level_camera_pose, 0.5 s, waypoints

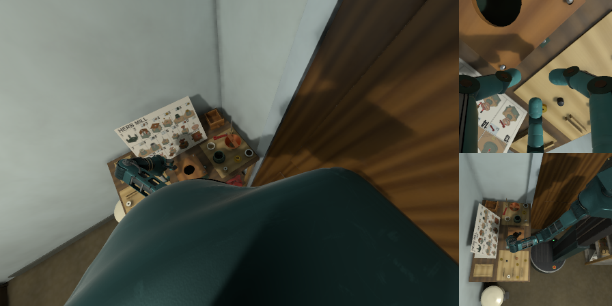R -329 764 269, 5 100 5, -63 7 -78, 39, tips 0 -29 151, 24 14 151, -23 14 151. Base. Camera 1702, 0 89 45, 100 0 0
R418691317505600505437507422039t500500500i500500500m500500500 B500500500

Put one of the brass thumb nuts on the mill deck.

R394687319501600502490502401037t500502502i500499502m500500502
